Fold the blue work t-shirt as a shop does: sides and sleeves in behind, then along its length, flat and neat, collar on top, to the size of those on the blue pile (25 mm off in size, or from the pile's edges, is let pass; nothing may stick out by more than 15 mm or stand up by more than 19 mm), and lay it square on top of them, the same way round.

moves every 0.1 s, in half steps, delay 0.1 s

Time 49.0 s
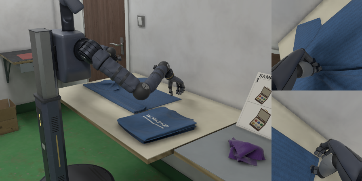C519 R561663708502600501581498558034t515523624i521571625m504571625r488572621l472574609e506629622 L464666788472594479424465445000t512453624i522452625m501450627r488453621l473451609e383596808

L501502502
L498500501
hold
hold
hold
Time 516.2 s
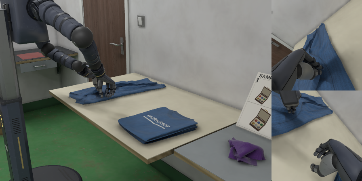C519 R453647659491599489563514576025t515527624i521567625m504567626r488567621l472569609e442551578 L438658719513598512427517434000t514462626i522448626m503449626r487453622l472451609e353597748

L503518497
L503518497
L501520498500498500500
L501520498
L502522499499498498500
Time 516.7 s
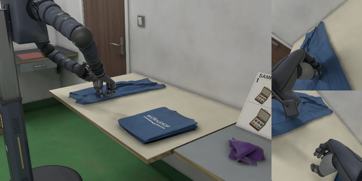C519 R453647659491599489563514576025t515527624i521567625m504567626r488567621l472569609e442551578 L439664718512598512428517432000t514462626i522448626m503449626r487453622l472451609e353598744

L500522500
L500514500
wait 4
Lt502478492i498511496m501504498r500498500l500499500
Lt502491496i499500499m501496499r500493500l499494501
Lt501506498i499490499m501488499r499483500l499485501
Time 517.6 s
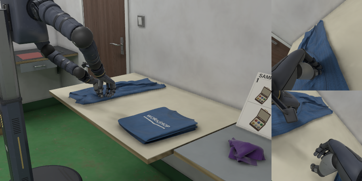C519 R453647659491599489563514576025t515527624i521567625m504567626r488567621l472569609e442551578 L439667718513598512429518432000t514462626i522448626m504449626r487452622l472450609e354598743

Lt501512499r500486500l500483500
Lt501514499i499485498m500487500r501492499
Lt500509500i500490499m500493500r501494500
Lt500503500i500495500m500497500l501497500
hold
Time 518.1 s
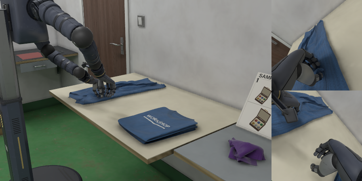C519 R453647659491599489563514576025t515527624i521567625m504567626r488567621l472569609e442551578 L439667718513598512429518432026t515474624i521433625m504433625r488436621l472432609e354598743

Lt500499500r500498500
hold
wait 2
L500496500
L498490501
L498482501
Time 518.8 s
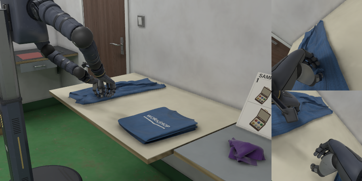C519 R453647659491599489563514576025t515527624i521567625m504567626r488567621l472569609e442551578 L439666718513598512429518432024t515473624i521433625m504434625r488433622l473431609e353598743

L498474501
L497470503e502496516
L497470503
L493472504499504502500
L486476508497508505500
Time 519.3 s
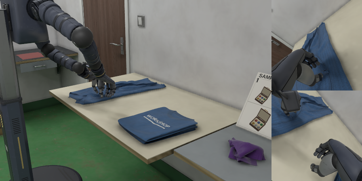C519 R453647659491599489563514576025t515527624i521567625m504567626r488567621l472569609e442551578 L438658719513599511428517433024t515473624i521433625m504434625r488433622l473431609e352597747

L475478515496512507500
L465478522496514507500
R497500503 L456480529494516508500
R493500506 L448482531494516508500e459484563
R487502512498500501500 L444482532494514508500
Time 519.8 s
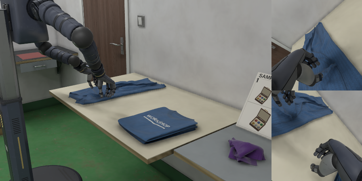C519 R452647660491599489563514576025t515527624i521567625m504567626r488567621l472569609e442552578 L427652725507600506419509443024t515473624i521434625m504434625r488433622l473431609e343595761

R480502518 L444484532494514508500
R473502522499500502500 L446488529496514507500
R469504525 L449494524496514509500
R464506528498502501500e503528520 L456496520494512510500
R463506531 L463498516496508507500
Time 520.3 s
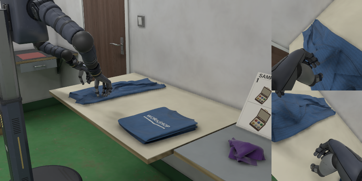C519 R445648666490599487563516576025t515527624i521567625m504567626r488567621l472569609e442558582 L412649732499600500412500453024t515473624i521434625m504434625r488433622l473431609e331590774

R465506532 L466500513496506507500e478482525
R465508530499500502500 L466504511496506507500e480482524
R465508530 L466502513498504507500
R467506532499502502500 L466504511498504507500
R467508532 L467506509496506507500
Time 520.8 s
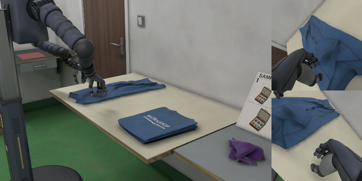C519 R435650675488598486564518575025t515527624i521567625m504567626r488567621l472569609e441568589 L403650735493600498410493458024t515473624i521434625m504434625r488433622l473431609e324585780

R467510532498502501500 L467506509496506507500
R465510532 L469508508498504507500
R466512534500502500500 L471510506498504509500
R464514535499502502500 L472512504496506507500
R464514537 L472514504496506507500
